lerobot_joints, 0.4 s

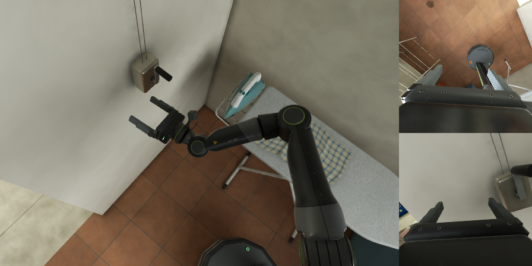R joints -24 80 101 -40 -50 -34, 469 -699 1271, 79 -61 9, -53 -75 -40, 110. L joints 0 145 138 -47 53 -147, 310 318 1332, 0 0 -100, 0 -100 0, 110. Torso joints 919. Camera 426 -313 2032, -15 -36 -92, -99 12 12
{"right_j1.pos": -23.7, "right_j2.pos": 79.6, "right_j3.pos": 101.3, "right_j4.pos": -39.8, "right_j5.pos": -49.8, "right_j6.pos": -33.8, "right_grip.pos": 100, "left_j1.pos": 0.2, "left_j2.pos": 144.5, "left_j3.pos": 138.2, "left_j4.pos": -46.8, "left_j5.pos": 52.8, "left_j6.pos": -147.1, "left_grip.pos": 100, "t1.pos": 919.3}

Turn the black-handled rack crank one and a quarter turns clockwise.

{"right_j1.pos": -24.7, "right_j2.pos": 78.6, "right_j3.pos": 101.1, "right_j4.pos": -39.6, "right_j5.pos": -52.4, "right_j6.pos": -30.9, "right_grip.pos": 100, "left_j1.pos": 0.2, "left_j2.pos": 144.6, "left_j3.pos": 138.2, "left_j4.pos": -46.7, "left_j5.pos": 52.8, "left_j6.pos": -147.1, "left_grip.pos": 100, "t1.pos": 919.4}
